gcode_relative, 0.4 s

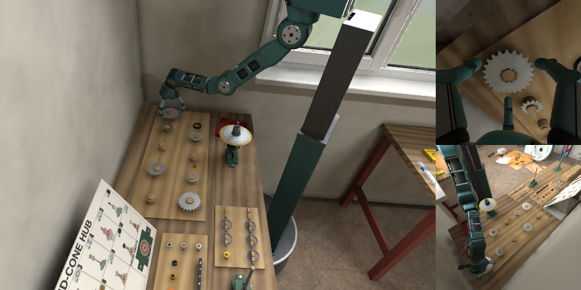R 606 26 46, -1 1 -100, -87 49 1, 105, tips 0 -61 152, 53 30 153, -53 30 153. Base. Camera -167 999 914, 32 -68 -66, -85 -51 11

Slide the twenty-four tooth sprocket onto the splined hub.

G91 G1 X0.4 Y0.4 Z-1.0 A0.0 B0.0 C0.0 S93.6
M100 (thumb) 0.0 9.3 -0.4
M100 (index) -6.8 -3.6 0.0
M100 (middle) 6.9 -3.6 0.0
